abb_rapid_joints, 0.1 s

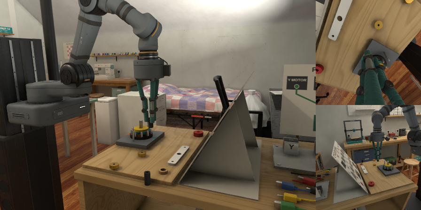R joints -10 15 17 109 -17 63 -4, 544 2 119, 1 0 -100, -30 -95 0, 15. Torso joints 729. Base. Camera 891 -716 330, -40 90 -20, 92 40 -2
MoveAbsJ [-10.5,14.9,17.0,108.6,-17.3,63.0,-3.8], vmax, fine, tool0;
g_MoveTo 14.6;
Set_torso [729.3];
Set_base [0.0,0.0,0.0];

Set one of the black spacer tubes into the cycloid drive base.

MoveAbsJ [-14.3,13.2,12.9,113.0,-17.2,63.6,-3.2], vmax, fine, tool0;
g_MoveTo 11.0;
Set_base [-0.2,0.0,0.0];
